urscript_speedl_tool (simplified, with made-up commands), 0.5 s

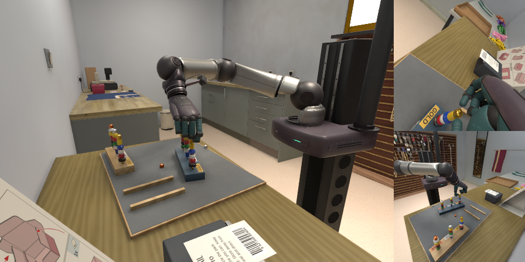R -21 212 580, 0 100 0, 45 0 -89, 12, tips 17 28 106, 17 66 108, 6 43 74, -10 41 66, -21 39 60. Base. Camera 334, -1 30 96, 100 2 0

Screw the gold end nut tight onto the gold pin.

speedl(in_tool([0.002, 0.004, 0.000, -0.01, 0.00, -1.26]), a=5)
rq_move(222)
set_thumb([0.000, 0.000, 0.000])
set_index([0.000, 0.000, 0.000])
set_middle([0.000, 0.000, 0.000])
set_ring([0.000, 0.000, 0.000])
set_little([0.000, 0.000, 0.000])
set_base([0.000, 0.000, 0.000])
